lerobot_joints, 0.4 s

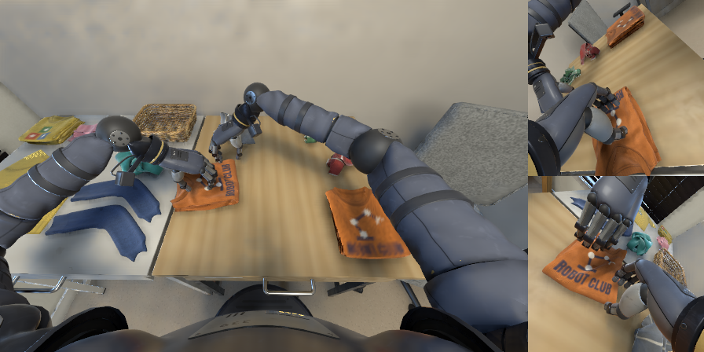R joints 78 4 -79 62 101 -67 -47, 554 119 878, 0 0 -100, -14 99 0, 43, tips 15 17 125, 21 76 126, 4 76 125, -12 77 122, -27 78 109. L joints 45 60 -43 119 93 -73 -30, 428 189 890, 0 0 -100, -21 98 0, 44, tips 15 -17 124, 21 -76 125, 4 -76 125, -12 -77 122, -28 -78 109. Torso joints 622. Base. Head 0 52. Camera 125 0 1327, 61 0 -79, 0 -100 0
{"right_j1.pos": 78.5, "right_j2.pos": 4.0, "right_j3.pos": -78.9, "right_j4.pos": 61.6, "right_j5.pos": 101.1, "right_j6.pos": -66.6, "right_j7.pos": -47.0, "right_grip.pos": 45, "right_thumb_x.pos": 15.0, "right_thumb_y.pos": 17.5, "right_thumb_z.pos": 124.6, "right_index_x.pos": 21.1, "right_index_y.pos": 76.0, "right_index_z.pos": 125.5, "right_middle_x.pos": 4.4, "right_middle_y.pos": 75.9, "right_middle_z.pos": 125.2, "right_ring_x.pos": -12.1, "right_ring_y.pos": 76.7, "right_ring_z.pos": 122.0, "right_little_x.pos": -27.1, "right_little_y.pos": 78.1, "right_little_z.pos": 109.5, "left_j1.pos": 45.4, "left_j2.pos": 60.2, "left_j3.pos": -43.1, "left_j4.pos": 119.0, "left_j5.pos": 93.1, "left_j6.pos": -73.1, "left_j7.pos": -30.4, "left_grip.pos": 46, "left_thumb_x.pos": 14.6, "left_thumb_y.pos": -17.3, "left_thumb_z.pos": 124.2, "left_index_x.pos": 21.4, "left_index_y.pos": -76.2, "left_index_z.pos": 124.9, "left_middle_x.pos": 3.6, "left_middle_y.pos": -76.3, "left_middle_z.pos": 125.2, "left_ring_x.pos": -12.4, "left_ring_y.pos": -76.6, "left_ring_z.pos": 121.5, "left_little_x.pos": -27.8, "left_little_y.pos": -78.3, "left_little_z.pos": 109.0, "t1.pos": 622.5, "forward.pos": 0.0, "left.pos": 0.0, "turn_left.pos": 0.0, "pan.pos": 0.1, "tilt.pos": 52.1}

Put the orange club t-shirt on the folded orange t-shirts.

{"right_j1.pos": 78.3, "right_j2.pos": 3.9, "right_j3.pos": -80.4, "right_j4.pos": 60.6, "right_j5.pos": 102.1, "right_j6.pos": -65.5, "right_j7.pos": -48.5, "right_grip.pos": 45, "right_thumb_x.pos": 15.1, "right_thumb_y.pos": 17.6, "right_thumb_z.pos": 124.6, "right_index_x.pos": 21.1, "right_index_y.pos": 75.8, "right_index_z.pos": 125.5, "right_middle_x.pos": 4.4, "right_middle_y.pos": 75.9, "right_middle_z.pos": 125.2, "right_ring_x.pos": -12.1, "right_ring_y.pos": 76.8, "right_ring_z.pos": 122.0, "right_little_x.pos": -27.0, "right_little_y.pos": 78.3, "right_little_z.pos": 109.5, "left_j1.pos": 47.5, "left_j2.pos": 49.3, "left_j3.pos": -48.6, "left_j4.pos": 118.7, "left_j5.pos": 84.3, "left_j6.pos": -73.4, "left_j7.pos": -24.2, "left_grip.pos": 46, "left_thumb_x.pos": 14.7, "left_thumb_y.pos": -17.1, "left_thumb_z.pos": 124.2, "left_index_x.pos": 21.4, "left_index_y.pos": -75.8, "left_index_z.pos": 124.9, "left_middle_x.pos": 3.6, "left_middle_y.pos": -75.9, "left_middle_z.pos": 125.2, "left_ring_x.pos": -12.4, "left_ring_y.pos": -76.3, "left_ring_z.pos": 121.5, "left_little_x.pos": -27.8, "left_little_y.pos": -78.1, "left_little_z.pos": 109.0, "t1.pos": 622.4, "forward.pos": -0.1, "left.pos": 0.0, "turn_left.pos": 0.0, "pan.pos": 0.0, "tilt.pos": 52.0}
